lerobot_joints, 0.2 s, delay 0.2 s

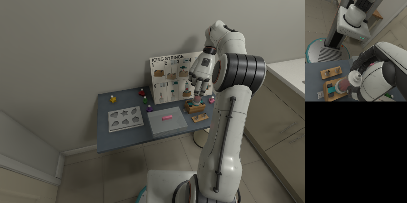R joints 11 39 66 -50 146 138, 577 -94 174, -1 -3 -100, -90 45 0, 38, tips 20 34 176, 34 93 178, 8 93 178, -14 61 80, -31 59 72. Torso joints 496. Base. Head 2 50. Camera 20 158 719, 65 2 -76, 3 -100 0
{"j1.pos": 11.2, "j2.pos": 38.6, "j3.pos": 65.5, "j4.pos": -49.8, "j5.pos": 145.6, "j6.pos": 138.1, "grip.pos": 28, "thumb_x.pos": 20.2, "thumb_y.pos": 34.1, "thumb_z.pos": 176.4, "index_x.pos": 34.1, "index_y.pos": 93.0, "index_z.pos": 178.5, "middle_x.pos": 8.5, "middle_y.pos": 93.4, "middle_z.pos": 177.5, "ring_x.pos": -14.2, "ring_y.pos": 61.1, "ring_z.pos": 79.5, "little_x.pos": -30.9, "little_y.pos": 59.2, "little_z.pos": 72.4, "t1.pos": 496.4, "forward.pos": 0.0, "left.pos": 0.0, "turn_left.pos": 0.0, "pan.pos": 1.7, "tilt.pos": 49.5}

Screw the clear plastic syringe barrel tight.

{"j1.pos": 16.3, "j2.pos": 36.0, "j3.pos": 69.7, "j4.pos": -29.3, "j5.pos": 133.6, "j6.pos": 164.4, "grip.pos": 17, "thumb_x.pos": 25.2, "thumb_y.pos": 58.1, "thumb_z.pos": 170.4, "index_x.pos": 31.1, "index_y.pos": 79.0, "index_z.pos": 174.5, "middle_x.pos": 8.3, "middle_y.pos": 84.1, "middle_z.pos": 174.3, "ring_x.pos": -14.4, "ring_y.pos": 61.6, "ring_z.pos": 79.1, "little_x.pos": -30.2, "little_y.pos": 59.1, "little_z.pos": 72.5, "t1.pos": 496.3, "forward.pos": 0.0, "left.pos": 0.0, "turn_left.pos": 0.0, "pan.pos": 1.6, "tilt.pos": 49.5}
